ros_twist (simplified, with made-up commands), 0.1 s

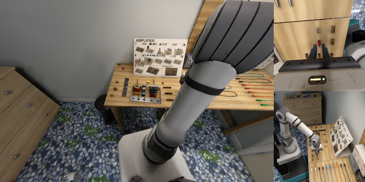R 333 -287 47, 0 0 -100, -97 25 0, 17. Base. Head -14 50. Camera -2 131 552, 62 -15 -77, -24 -97 0

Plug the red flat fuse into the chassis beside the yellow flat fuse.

twist: {linear: {x: -0.001, y: 0.000, z: -0.031}, angular: {x: 0.00, y: 0.00, z: 0.00}}
gripper: {position: 0.017}
cmd_vel: {linear: {x: 0.000, y: 0.000}, angular: {z: 0.00}}
head: {pan: 0.00, tilt: 0.00}
